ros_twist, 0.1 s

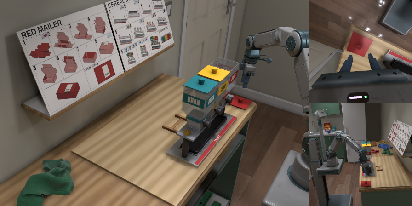R 503 -418 144, 5 2 -100, -50 87 -1, 48. Base. Camera 52 1110 967, 46 -71 -54, -82 -56 4

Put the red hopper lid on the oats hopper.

twist: {linear: {x: -0.003, y: -0.031, z: -0.146}, angular: {x: -0.04, y: 0.11, z: 0.01}}
gripper: {position: 0.048}
cmd_vel: {linear: {x: 0.000, y: 0.000}, angular: {z: 0.00}}
